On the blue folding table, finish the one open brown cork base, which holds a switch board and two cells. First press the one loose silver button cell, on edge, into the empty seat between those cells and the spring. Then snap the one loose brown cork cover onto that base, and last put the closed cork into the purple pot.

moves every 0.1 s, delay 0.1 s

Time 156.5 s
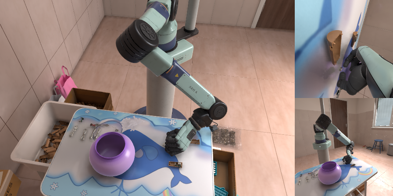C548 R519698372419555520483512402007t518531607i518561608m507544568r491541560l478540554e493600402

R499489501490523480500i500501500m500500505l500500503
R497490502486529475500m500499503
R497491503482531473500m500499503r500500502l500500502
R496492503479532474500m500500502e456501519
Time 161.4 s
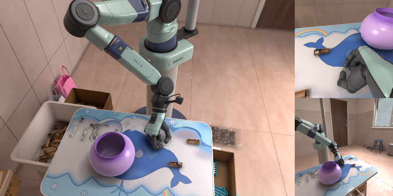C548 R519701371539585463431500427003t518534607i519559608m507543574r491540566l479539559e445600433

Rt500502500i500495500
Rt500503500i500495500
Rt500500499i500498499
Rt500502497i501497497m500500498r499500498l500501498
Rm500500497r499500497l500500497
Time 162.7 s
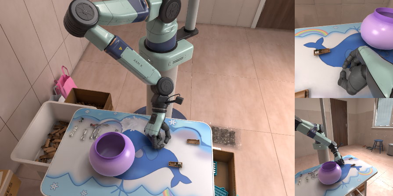C548 R519701371539585463431500427001t517534607i519556609m507543568r490541560l478540554e445600433

R501494500503498503500e501494501
R501493499507495507500e512477493
R502492497512491514500
R502493495516489520500
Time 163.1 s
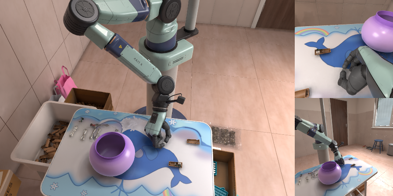C548 R519699371534590471435500424001t517534607i519556609m507543568r490541560l478540554e447594432

R504494495518486524500
R504494495518485526500
R504495496518485527500
R504496496517485528500
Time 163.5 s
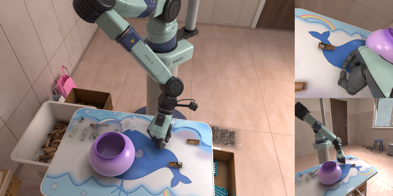C548 R519698370508600494449499414001t517534607i519556609m507543568r490541560l478540554e465578423

R504499496515485529500
R504502496514485530500
R505504497513485530500
R505505497511485531500
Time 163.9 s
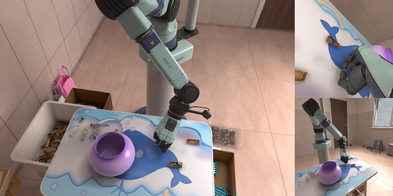C548 R519698370473596510465500406001t517534607i519556609m507543568r490541560l478540554e484574414

R504506498509485530500
R504506498507486529500
R503505498505489523500
R503503499504492517500
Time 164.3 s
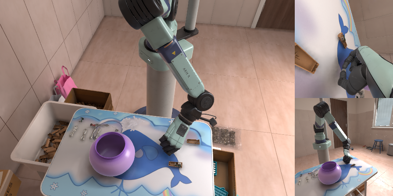C548 R519699369440580511482500402001t517534607i519556609m507543568r490541560l478540554e500578407

R501502499502495510500
hold
hold
R500500500t500503499i501495496r500501499
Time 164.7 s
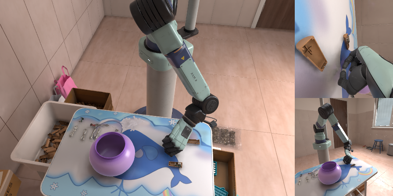C548 R519700369433574509486500401001t517534607i519556609m507543568r490541560l478540554e505579406

hold
R500500500500500499500
R500501500500500497500
R500501500499500495500e488499502
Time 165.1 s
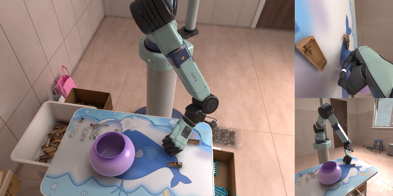C548 R519700369434575509486500401001t517533607i519555608m507543568r490542560l478540554e504579406

R499502500499500493500
R499502500499500493500
Ri500496499
R500502500
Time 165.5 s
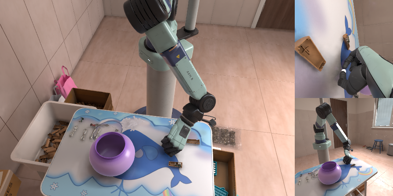C548 R519700369440579509486500401001t517533608i519555607m507543568r490542560l478540554e500579407

hold
R501501500
R501501500
R502501500
hold
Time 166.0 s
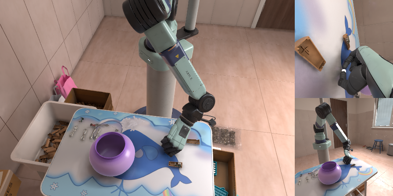C548 R519701369440580509486500401001t517533607i519555608m507543568r490542560l478540554e500579407

hold
hold
R500500500500500503500
R501500500501500507500
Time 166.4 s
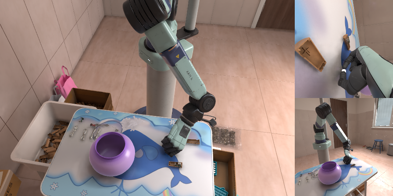C548 R520701368440579509486500401001t517533608i519555608m507543568r490542560l478540554e500579407

R501499500502500511500t501504498i500497498
R501499501502501513500i501497498
R501499500502500514500r500500501
R501500500502500514500
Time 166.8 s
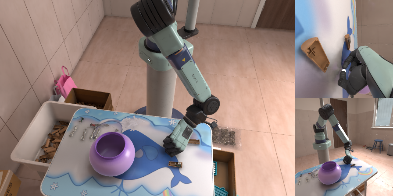C548 R519700369429570510486500401001t517533607i519555608m507543568r490542560l478540554e507582404

R501500500502500513500
R501501500501500511500
R501501500501500507500
hold
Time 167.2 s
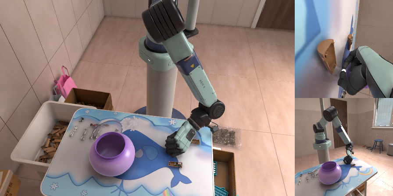C548 R519700369420559511486500401001t517533607i519555608m507543568r490542560l478540554e514585402

hold
R500500500500500501500
hold
hold
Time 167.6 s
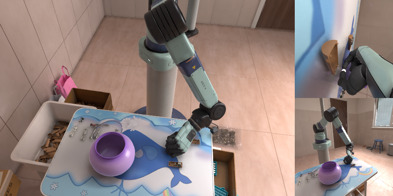C548 R519700369420558512486500401001t517533607i519555608m507543568r490542560l478540554e515586402

hold
Rt501503498i500498499
Rt500501500i500499500
Rt500499500i500501500
Rt500496500i500503500
